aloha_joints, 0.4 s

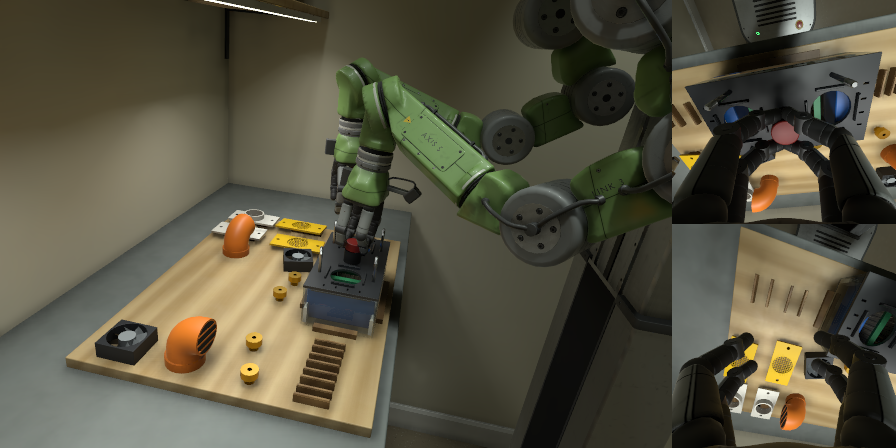R joints -1 -43 87 66 126 141 19, 406 -188 140, 0 0 -100, -31 95 0, 67, tips 18 -41 147, 18 42 147, -18 41 147, -18 -41 147. L joints -38 -37 71 79 50 -139 -11, 353 -1 128, 9 -2 -100, 19 98 0, 0, tips 21 4 143, 18 -9 144, -18 -4 143, -18 6 143. Torso joints 807. Base. Camera 277 735 473, 14 -91 -39, -98 -19 10
[-0.661, -0.645, 1.248, 1.372, 0.881, -2.425, -0.192, 0.00, 0.021, 0.004, 0.143, 0.018, -0.009, 0.144, -0.018, -0.004, 0.143, -0.018, 0.006, 0.143, -0.025, -0.748, 1.511, 1.144, 2.196, 2.453, 0.336, 0.53, 0.018, -0.041, 0.147, 0.018, 0.042, 0.147, -0.018, 0.041, 0.147, -0.018, -0.041, 0.147, 0.807, 0.000, 0.000, 0.000]

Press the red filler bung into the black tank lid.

[-0.658, -0.635, 1.230, 1.358, 0.875, -2.412, -0.205, 0.00, 0.018, -0.014, 0.132, 0.018, 0.024, 0.123, -0.018, 0.021, 0.125, -0.018, -0.024, 0.124, -0.025, -0.743, 1.516, 1.135, 2.193, 2.458, 0.332, 0.53, 0.018, -0.041, 0.147, 0.018, 0.042, 0.147, -0.018, 0.042, 0.147, -0.018, -0.042, 0.147, 0.806, 0.000, 0.000, 0.000]
